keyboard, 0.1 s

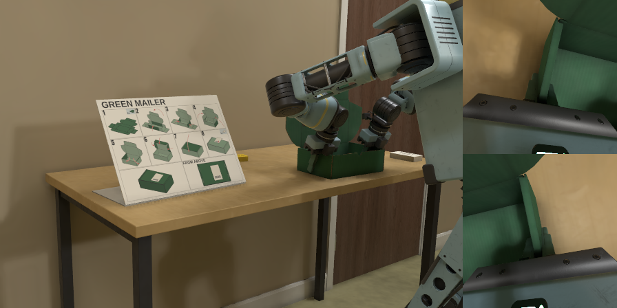R 485 349 1823, -23 90 36, 83 -1 56, 9. L 280 357 1690, -23 92 33, 83 1 55, 9. Base. Camera 379, 0 18 98, 100 -1 0

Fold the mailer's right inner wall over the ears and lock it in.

R> d1 f1 w1 i1 e1 l1 z10 L> a1 r1 j1 z15
